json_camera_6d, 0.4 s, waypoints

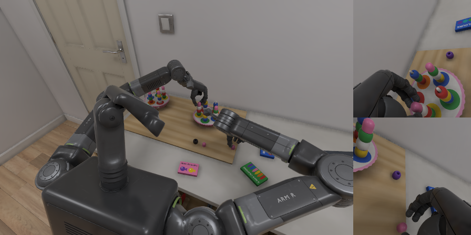R 250 110 771, 7 77 64, 77 -45 46, 26, tips 15 26 124, 24 67 125, 6 67 125, -10 40 66, -21 39 60. L 113 -73 891, 7 77 64, -93 28 -24, 15, tips 15 -31 124, 24 -61 126, 6 -60 125, -10 -42 60, -22 -40 55. Base. Camera 1403, -7 -77 -64
{"right": {"position": [0.250, 0.110, 0.771], "rotation": [-0.638, -0.459, 0.618, 0.767, -0.449, 0.458], "gripper": 0.026, "thumb": [0.015, 0.026, 0.124], "index": [0.024, 0.067, 0.125], "middle": [0.006, 0.067, 0.125], "ring": [-0.010, 0.040, 0.066], "little": [-0.021, 0.039, 0.060]}, "left": {"position": [0.113, -0.073, 0.891], "rotation": [0.365, 0.578, -0.730, -0.929, 0.281, -0.242], "gripper": 0.015, "thumb": [0.015, -0.031, 0.124], "index": [0.024, -0.061, 0.126], "middle": [0.006, -0.060, 0.125], "ring": [-0.010, -0.042, 0.060], "little": [-0.022, -0.040, 0.055]}, "base": [0.000, 0.000, 0.000]}

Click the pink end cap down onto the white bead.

{"right": {"position": [0.250, 0.110, 0.771], "rotation": [-0.638, -0.459, 0.619, 0.767, -0.449, 0.458], "gripper": 0.025, "thumb": [0.015, 0.027, 0.124], "index": [0.024, 0.067, 0.125], "middle": [0.007, 0.067, 0.125], "ring": [-0.010, 0.040, 0.066], "little": [-0.021, 0.039, 0.060]}, "left": {"position": [0.113, -0.087, 0.879], "rotation": [0.365, 0.578, -0.730, -0.929, 0.281, -0.241], "gripper": 0.019, "thumb": [0.015, -0.030, 0.124], "index": [0.024, -0.064, 0.126], "middle": [0.006, -0.063, 0.125], "ring": [-0.010, -0.040, 0.064], "little": [-0.021, -0.040, 0.057]}, "base": [0.000, 0.000, 0.000]}
